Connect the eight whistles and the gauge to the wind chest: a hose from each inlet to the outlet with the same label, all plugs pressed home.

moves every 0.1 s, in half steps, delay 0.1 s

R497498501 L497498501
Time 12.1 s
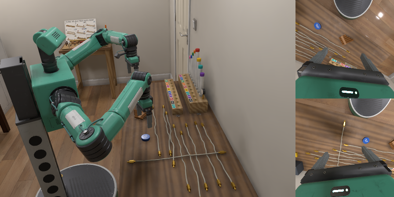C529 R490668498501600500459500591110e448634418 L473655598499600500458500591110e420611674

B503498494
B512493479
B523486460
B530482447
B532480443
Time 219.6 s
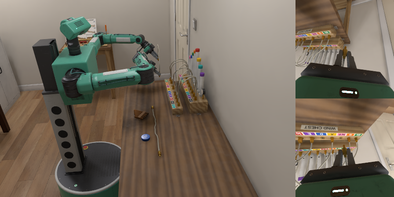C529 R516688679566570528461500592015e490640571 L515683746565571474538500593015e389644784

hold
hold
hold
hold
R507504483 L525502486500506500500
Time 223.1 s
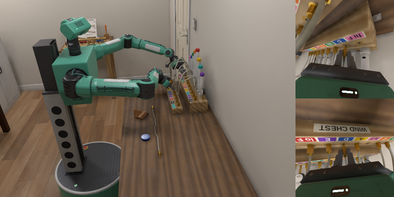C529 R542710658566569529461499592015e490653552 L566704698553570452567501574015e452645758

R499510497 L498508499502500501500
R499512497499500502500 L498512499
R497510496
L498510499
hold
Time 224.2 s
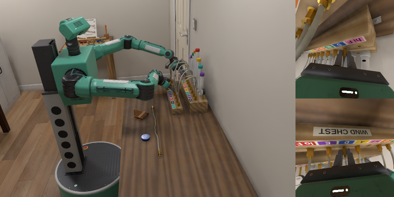C529 R542712658567568529461499592015e490656553 L566706698554570452567500575015e453647757

hold
L500536500504500509500
hold
hold
R500518500498498504500 L498532499
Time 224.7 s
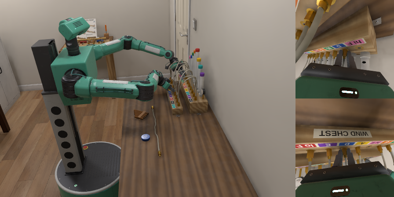C529 R542714658566569529461499592015e490657553 L566707698553570453566500575015e453648757

R500506500500500500500e500496500
R500502500500500500500
R502498501500500500510
R502498501500500500509
R500494500
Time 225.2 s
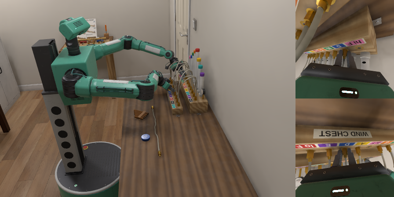C529 R542714658567568529461499592025e490656553 L566707698553570452566500575015e453647757

R503482499
R504470500
R506472501
R506482501
R506492501
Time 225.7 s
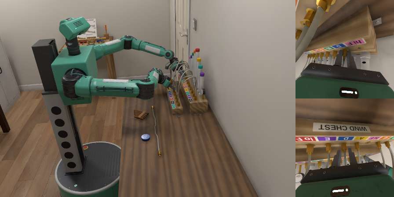C529 R542709659567568529461499592024e490654552 L566707698553570453566500575015e453647757

R504496502500500500483
hold
hold
hold
hold
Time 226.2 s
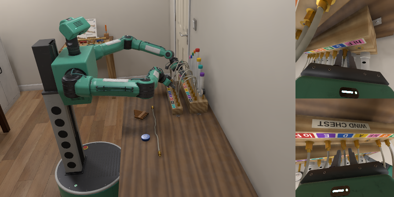C529 R543708659567568529461499592020e490653553 L566707698553570453566500575015e453647757

hold
R501502498
R501508498
R501514498499500502500
R501522498
R501530498498500504500e500504504
R499538497497500505500e500510509
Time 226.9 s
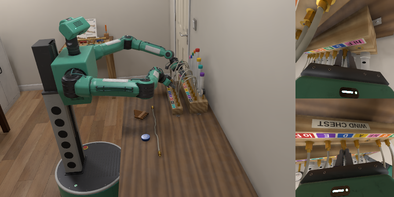C529 R543708659567568530461499592008e490654553 L566707698553570453566500575015e453647757

R499540497496500507500
R498542499
R498546499
hold
R499546497497500510500
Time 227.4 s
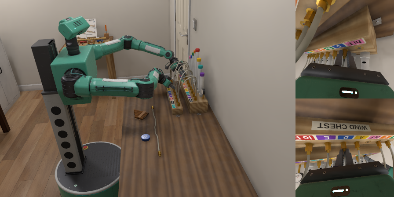C529 R543709659567568529461499592008e490654553 L566707698553570453566500575015e453648757

hold
hold
R498530499497500505500 L498518499501502503500
R498514499499500502500 L498508499500502500500
R498506499 L498502499500500500500
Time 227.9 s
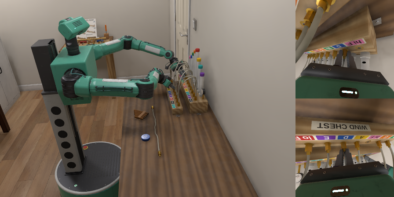C529 R543709659567568530461499592008e490654553 L566707698553570452567500575015e453648757

R498502499498500504517 L498498499500500500511
R498500499
hold
hold
R496494495 L494492499
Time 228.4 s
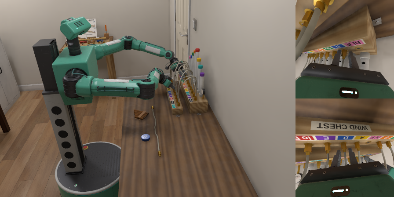C529 R544710659567569529461499592025e490654553 L566708698553569452567500574026e452648758

R487486491 L483476511502498501500
R477476488e500482487 L473462529506494501500e479466518
R463464485e500476482 L478464550514480499500e476448519
R457456479e499474477 L490478562521464495500e484438509
R453454473499498502500e497474471 L499488570524454493500e491436500
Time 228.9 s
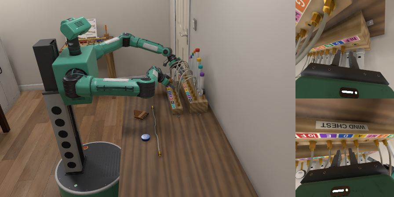C529 R539705657567569529461499592025e490650550 L563702704556572459562497578026e448641762

R455460465496496503500e496470464 L502490578527450492500
R460472452490492506500 L500490581527450492500
R464482436484490509500 L499486588527454492500
R473498422479486514500 L495484604525472495500
R480508415476482515500e483470439 L486482617523492499500e464514529
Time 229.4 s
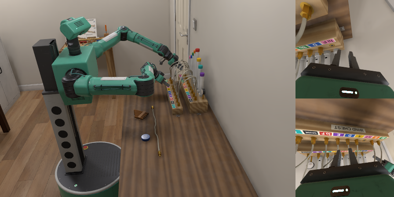C529 R528696647562573528456503590025e489642539 L563699725570572502525473593026e445629762

R482512409474480515500 L460478614524506501500
R481512408473480517500 L431474592521516502500
R482512407473480517500 L401466550519518503500
R483512405473480517500e477478449 L381466516517518502500
R482512407471482516500e479480455 L374466494517520502500
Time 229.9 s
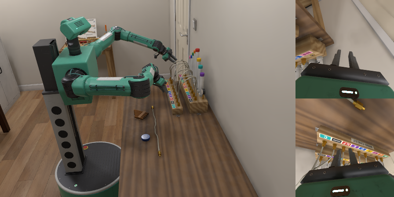C529 R524699624547586519440516579025e484635523 L550693750570571513529456585026e426631774

R483512407471482516500e479482459 L372470489516520504500
R483512407473480517500e477486458 L378476469518520509500
R483510407473480517500e478490461 L389486444521520516500
R484508406474482515500e477488463 L424502408524520524500
R484510406474482515500e478488468 L457520384523516528500
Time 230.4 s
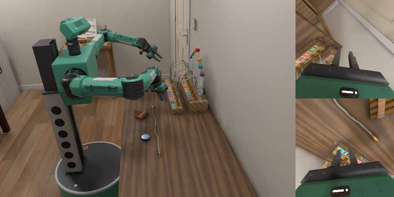C529 R520702600532595503425523562025e477631510 L519686744567573512546446570026e401636782

R485512404473480517500 L477530372524514531500e620454462
R484510406473480517500 L481530370524512531500e634452449
R483508407473482517500 L480530372524512531500e640448432
R483506407472482515500 L479526373524514531500
R484506406472480515500 L481526374524514531500
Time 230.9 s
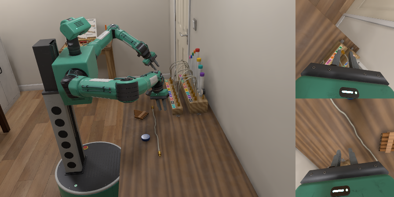C529 R516705576518597484412524542025e471628501 L511693713549585521568448552026e428625772

R484506406473480517500 L482526375524512531500
R484506406473482517500e480492478 L481528374524512531500e630474370
R484506406471482516500e481490481 L481528374524512531500e618478359
R483504407472480515500e481494481 L481524377523512530500e603490353
R483506407474480515500e481498481 L481524377523514530500
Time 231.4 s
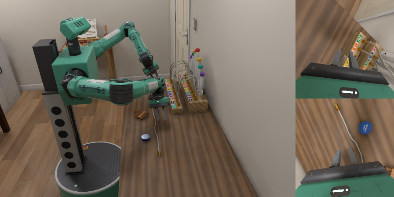C529 R513707551509592463404518521025e465626494 L507700681527589536586460532026e461616742

R485504408474480515500 L481524377523514530500
R487504409471480516500 L481526377523512530500e563518339
R487506414474482515500 L482524380523512530500e548520337
R488510419477484513500 L482522380523514528500e536534338
R490516434482488509500 L483526382522512527500e524550348
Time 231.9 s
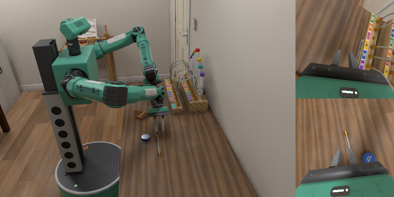C529 R509709527505582443400506501025e459626488 L503707649508584553597481516026e480619701

R491524448487492507500 L484532390520512526500e512560353
R492530460491496504500e491526486 L487538409515508519500
R493532467e489540483 L489544431508506511500
R494528477497498501500e491532486 L494544456503502504500
R495520484e497520494 L495540470
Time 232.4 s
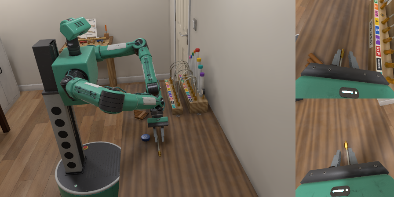C529 R507716513504576435400500494025e455631484 L499716622497576565600499505026e483632668

R497510494 L497524485500500500500
hold
hold
hold
L499498502
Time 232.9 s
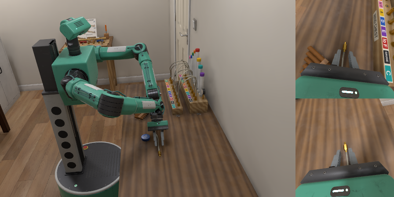C529 R507719511504575434400499493025e454633482 L499722618496575566600500505026e482637662

hold
R499498506 L500498504
hold
hold
hold
R497510485496502500500 L497510519504500500500
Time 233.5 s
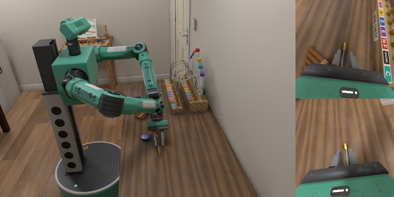C529 R507719511504575434400499493025e454633483 L499722618497575566600500505026e482637663

R496524469489502499500e498524495 L495522536509500500500
R497530467489502499500e498538495 L496528538511498501500
R496528478492502498500 L495524527509498500500
R497524489 L497520514
R497518496 L496518507
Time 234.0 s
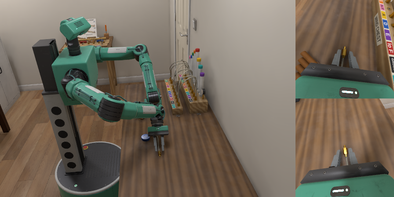C529 R507725505503571430400500495025e454639482 L499727624496571571600500506026e483640664

R497510501 L498512504
R498502504500498500474 L499504502500500500474
hold
hold
R497502501
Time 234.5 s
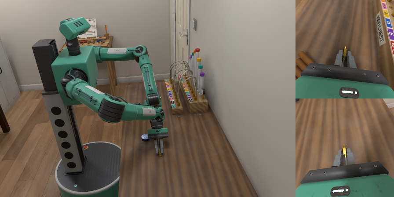C529 R507727505504571429400500494015e454640482 L498729625496570571600500506015e483642664

hold
hold
R497488505512500502500 L500494500489502499500
R498474508526500502500 L499484497480502499500
R497454514542502502500 L498468495471500498500
R495442518551502502500 L496456491465500497500e505460564
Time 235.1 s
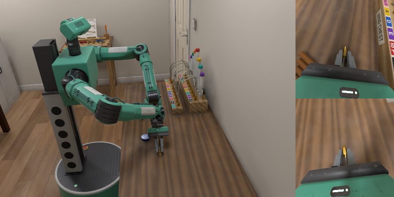C529 R507724506503579438400500494015e451639479 L499727624497576565600500505015e483640667

R498434526558502501500 L498446487458500498500e503456576
R498434538558502501500 L498444487454500498500e500464586
R501438562553508499500 L501444494452498497500e496472597
R501448589546514495500 L502444505453496495500e491478606
R502460616537520490500 L506448528455490492500
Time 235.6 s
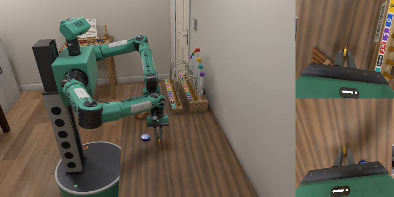C529 R507709516502598482400502498015e434637469 L499714622499595531600499506015e484630688

R503472635529522488500 L507454551460486490500
R503482644524524490500e557488533 L509462577467482489500
R504484642521526491500e566484542 L509468593473478488500
R505484641520528488500e565484544 L511474603476474485500
R503484640518526487500e569490550 L511478608480474487500
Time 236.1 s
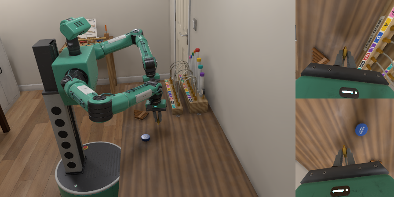C529 R508703551511599505403509521015e444634475 L501704639507600500597493523015e475627722

R504484638518524487500e570488555 L512478610481474485500
R505484636519524490500 L513478611481474485500
R505484636519526490500 L513478613481474485500e407510607
R506486634518526487500 L514478614480474487500
R506484634518526487500 L514476614481472485500
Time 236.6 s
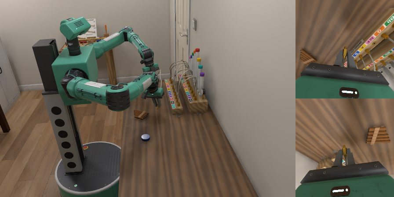C529 R510700587523596517411514544015e462631490 L505698668522597486588487546015e454629754

R505484632519524490500e568498590 L513476616481472485500
R506482630519524490500e562492596 L513476616481472485500
R505482627518524487500 L515474617480472487500
R506484625518526487500 L516474619479472484500
R507484624517524489500 L515474617479472484500e398520539
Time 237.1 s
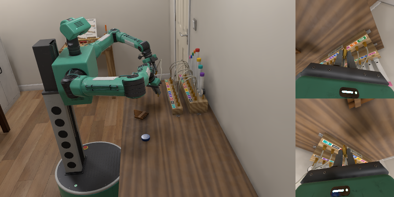C529 R512695621538589525425514565015e479629514 L509692698538589477571488569015e425636775

R505484623517524489500 L515474617479472484500
R505482623517524489500e535510614 L516472619479472484500
R505484618517524489500e526508618 L521476618479472484500
R507484619517524489500e520512617 L533476613481474485500
R507484619517522489500e512516617 L557484589482484486500
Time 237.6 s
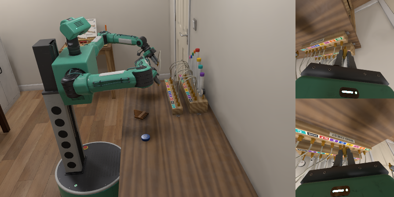C529 R513692654552581528442509581015e489631543 L514687730557578472550494586015e400642783

R510486614517522489500e505520614 L578494557485496490500
R520496599517520489500e499522604 L601508515492510494500
R533510579515518490500e496526584 L615516484497520496500
R551528545511514492500e497534553 L621522460499524497500
R564544516507510495500e499542527 L618524449500526500500
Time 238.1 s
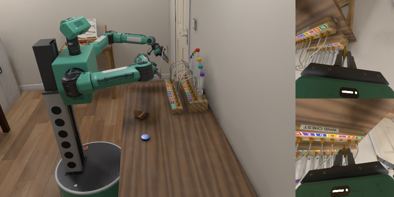C529 R519692680564572528458502591015e490636571 L538688738559571462554499584015e412641780

R567548497e501540507 L606526432500522500500
R560544493e501534503 L592526415501518498500
R550536499e500528509 L568528405501512498500
R544532507 L549526404
R536530512 L529532425
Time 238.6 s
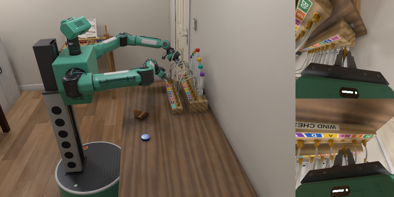C529 R535703682566570528461500592015e490645575 L562696720553571453567500574015e441643767

R530522511 L516528448
R518512505 L505518473
hold
hold
hold
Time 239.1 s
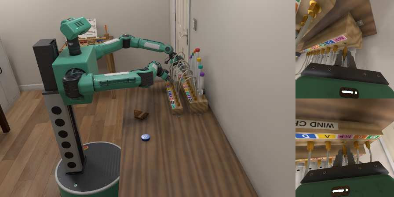C529 R540707684566570528461500592015e489649578 L566701711553571453567499574015e448646762

hold
hold
R499498497 L498496495
R498498495 L497496494
hold
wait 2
